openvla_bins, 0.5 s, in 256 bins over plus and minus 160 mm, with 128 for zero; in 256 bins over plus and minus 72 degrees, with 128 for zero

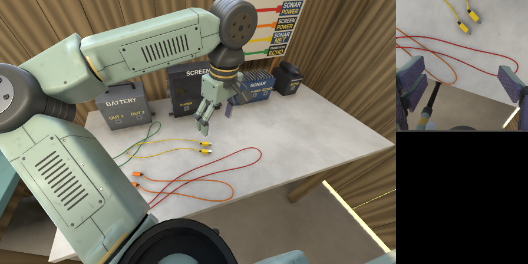R 52 -32 460, -3 67 75, 78 -45 43, 95. Base. Head -17 47. Camera 1321, 0 -69 -73

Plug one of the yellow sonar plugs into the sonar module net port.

117 144 162 130 61 66 69 128 128 128 128 128
